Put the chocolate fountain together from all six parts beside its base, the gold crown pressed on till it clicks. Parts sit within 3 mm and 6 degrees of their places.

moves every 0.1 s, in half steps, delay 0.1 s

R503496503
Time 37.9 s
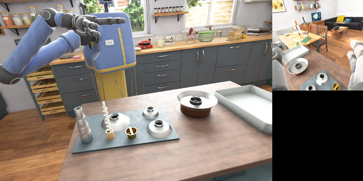C525 R470499422585513449448515416152t500408677i515590678m485590678e310550451

hold
hold
R500496504
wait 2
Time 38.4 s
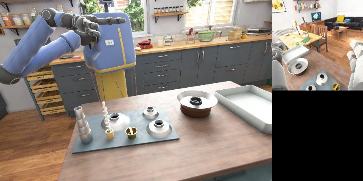C525 R470499422585513449448516416152t500408677i515590678m485590678e310550451

hold
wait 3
B504503500
B513511500
B523520499
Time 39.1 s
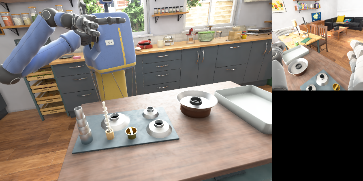C525 R471499422585512449448516416152t500408677i515590678m485590678e313550450

B527523499
B522519499
B511510500
hold
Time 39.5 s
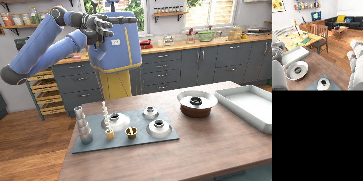C525 R485499417585513449448516416152t500408677i515590678m485590678e322550447

hold
hold
hold
hold
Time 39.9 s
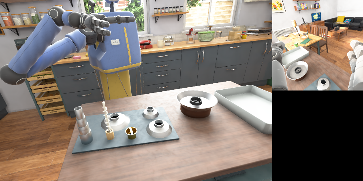C525 R483499418585513449448516416152t500408677i515590678m485590678e323550447

hold
hold
hold
hold
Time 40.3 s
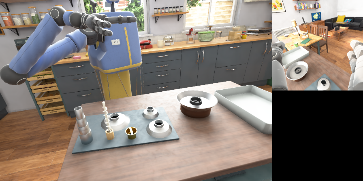C525 R483499418585513449448516416152t500408677i515590678m485590678e323550447

hold
R497502501501502503500t500508500i500492500m500492500
R490510498505504504500t500512500i500488500m500488500
R480522491509506508500t500511500i500489500m500489500
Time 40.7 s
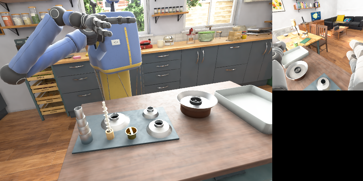C525 R482500417584515448446516417145t500416677i515582679m485582679e322548447

R470534483514510513500t500509499i500490499m500490499
R458546476519514517500t500507499i500489499m500489499
R453558473522518520500t500506500i500489500m500489500
R450562470523520523500t500506500i500488500m500488500
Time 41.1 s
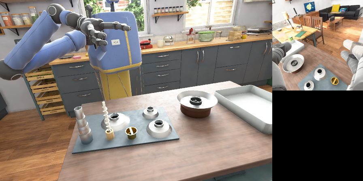C525 R473511412577530444437520425121t500426677i515569678m485569678e316540449

R449564467525520524500t500507500i500488500m500488500
R447564467525520524500t500508500i500488500m500488500
R448564469523522523500t500508500i500488500m500488500
R450560470521522522500t500509500i500488500m500488500e507472490
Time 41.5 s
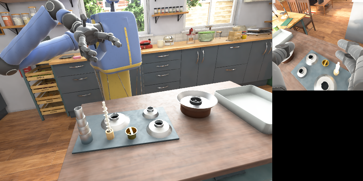C525 R461526404562551441424521438098t500435677i515555678m485555678e316534447

R453556472521522522500t500509500i500488500m500488500e494452493
R462546477518518519500t500509500i500495500m500495500e489440500
R470534483513516514500t500510500i500496500m500496500e483442504
R475530487510512513500t500510500e484450506
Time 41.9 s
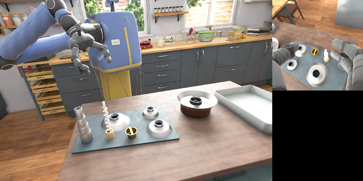C525 R452537398548565441414519452077t500446677i515545678m485545678e315523446

R476528485508512512500t500501500e484454506
R478526486509512510500t500512499i500488499m500488499e489454506
R479526487509512510500t500501500i500499500m500499500
R479526487509510510500t500514498i500491499m500491499
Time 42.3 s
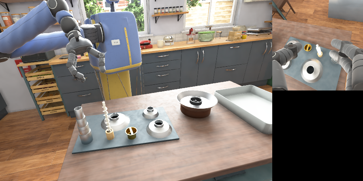C525 R447544395537572442409515460060t500455676i515538678m485538678e315513446

R479528489509510510500t500501500i500505500m500505500
R477526488509510510500
R477526488509512510500t500496501e495444507
R478528486509512510500e500442504
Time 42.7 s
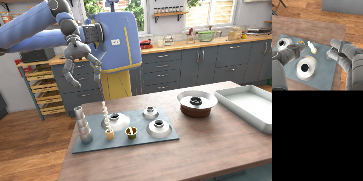C525 R442551391528578444406511468063t500457676i515542678m485542678e315505446

R476530485509514510500e504450502
R472532484510514513500e507452499
R470532483510514513500e512454497
R470536483510514513500e515454495
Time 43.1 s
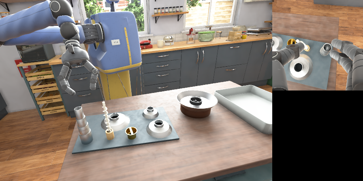C525 R436558388516583447403505478064t500456677i515543678m485543678e317494445

R478530486508512512500e514466493
R484516491505508509500e510476496
R492506499
R497498503499502502500
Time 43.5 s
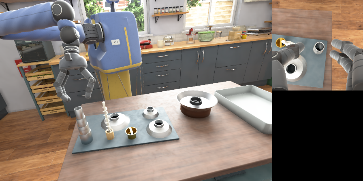C525 R432563385509586450401500484064t500456677i515543678m485543678e320488444

hold
R503498503
hold
hold
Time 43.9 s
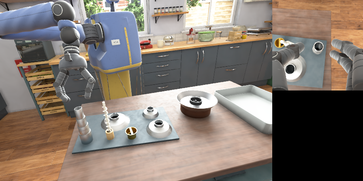C525 R432563385508586450401500484064t500456677i515543678m485543678e320488444

R503494503
R504492506
hold
hold
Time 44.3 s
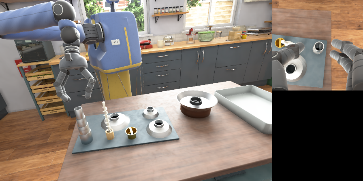C525 R432563385508586450401500484064t500456677i515543678m485543678e321487444

hold
R498506499e493502506
R498518495e493500506
R498536490e491498507
R498552490e493496506
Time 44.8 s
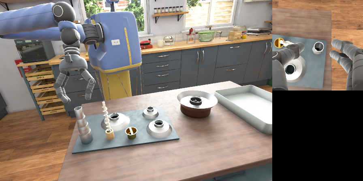C525 R432566384508586450401500484064t500456677i515543678m485543678e320486444

R496566494e494506504
R498572499e496524498
R501572503501500498500e497532497
R500564504e496528498
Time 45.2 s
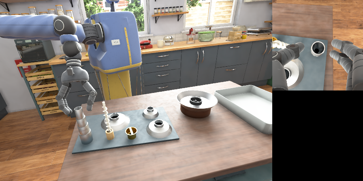C525 R431581383507586450401500484064t500456677i515543678m485543678e321488443

R500546504
R500526504
R503510503
hold
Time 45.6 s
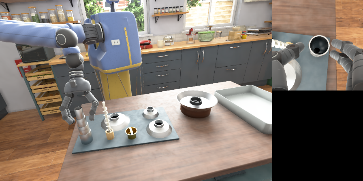C525 R431590383508586450401500484064t500456677i515543678m485543678e321491443

hold
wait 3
R499496502
hold
hold
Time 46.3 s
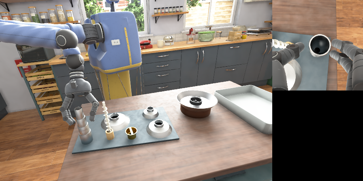C525 R431590383508586450401500484064t500456677i515543678m485543678e321491443

hold
Rt500505500i500495500m500495500
hold
Rt500505500
Rt500505500i500496500m500496500
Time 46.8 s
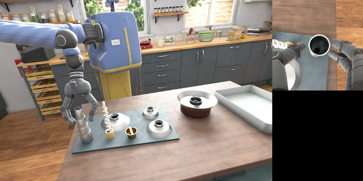C525 R431590383508586450401500484056t500460677i515539678m485539678e321491443

Rt500505500i500496500m500496500
Rt500505500i500496500m500496500
Rt500505500i500496500m500496500
Rt500505500i500496500m500496500
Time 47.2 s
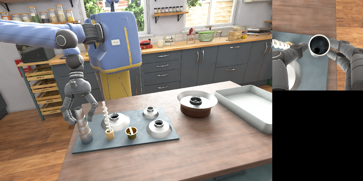C525 R431590383508586450401500484046t500466677i515534678m485534678e321491443

Rt500505500i500496500m500496500
Rt500505500i500496500m500496500
Rt500505500i500496500m500496500
Rt500500499i500496501m500496501
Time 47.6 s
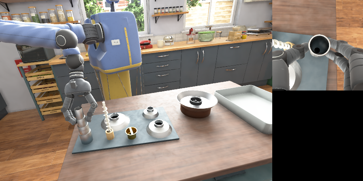C525 R431590383508586450401500484036t500471677i515530678m485530678e321491443

Ri500496500m500496500
Rt500499500i500495500m500501500
Ri500495500
Rt500500501i500495500
Rt500511497i500492498m500490498
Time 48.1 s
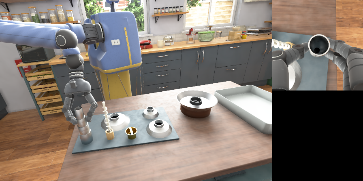C525 R431590383508586450401500484036t500469677i515525678m485529678e321491443

Rt500521492i500486494m500483495
Rt500525490i500482493m500480494
Rm500483494
R500494504t500524491i500481493m500481494
